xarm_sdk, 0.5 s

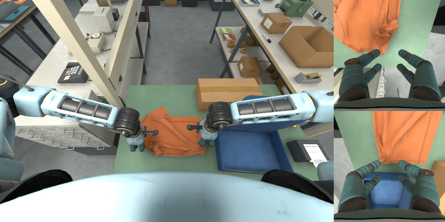R 303 -171 182, 0 0 -100, 100 -1 0, 37, tips 18 -26 131, 19 27 131, -19 27 131, -19 -27 131. L 283 124 181, 0 0 -100, -100 1 0, 37, tips 18 26 131, 19 -27 131, -19 -26 131, -19 26 131. Base. Head 0 60. Camera 120 -1 750, 50 0 -87, 0 -100 0
right.set_servo_cartesian([302.8, -171.1, 181.8, -180.0, 0.1, 89.6])
right.set_gripper_position(279)
right.move_thumb(18.5, -26.4, 131.0)
right.move_index(18.6, 26.5, 130.8)
right.move_middle(-18.6, 26.5, 130.7)
right.move_ring(-18.6, -26.5, 130.8)
left.set_servo_cartesian([283.1, 123.6, 180.8, -179.8, 0.1, -90.5])
left.set_gripper_position(280)
left.move_thumb(18.2, 26.4, 131.0)
left.move_index(18.6, -26.6, 130.7)
left.move_middle(-18.6, -26.0, 130.7)
left.move_ring(-18.6, 26.1, 130.8)
base.move(0.0, 0.0, 0.0)
head.move(0.0, 60.1)

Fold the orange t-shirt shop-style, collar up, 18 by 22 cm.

right.set_servo_cartesian([302.9, -170.5, 181.9, -179.9, 0.1, 89.6])
right.set_gripper_position(278)
right.move_thumb(18.5, -26.9, 130.8)
right.move_index(18.6, 27.3, 130.3)
right.move_middle(-18.6, 26.2, 130.6)
right.move_ring(-18.6, -26.1, 130.7)
left.set_servo_cartesian([283.2, 124.2, 180.8, -179.8, 0.1, -90.5])
left.move_thumb(18.2, 26.3, 131.0)
left.move_index(18.6, -26.5, 130.8)
left.move_middle(-18.6, -26.4, 130.6)
left.move_ring(-18.6, 26.5, 130.7)
base.move(14.9, 2.0, 0.0)
head.move(-0.1, 60.1)
